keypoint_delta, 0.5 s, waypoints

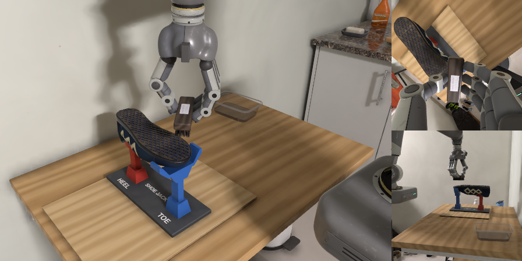R -20 312 664, -3 100 7, 100 3 -5, 28, tips 0 -31 175, 30 21 177, 0 21 177, -30 20 177. Base. Camera 588, 0 49 87, 100 1 0

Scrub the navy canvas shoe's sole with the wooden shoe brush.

R473499437520503485492500478t500524492i500487495m500486495r500487495 B500500500
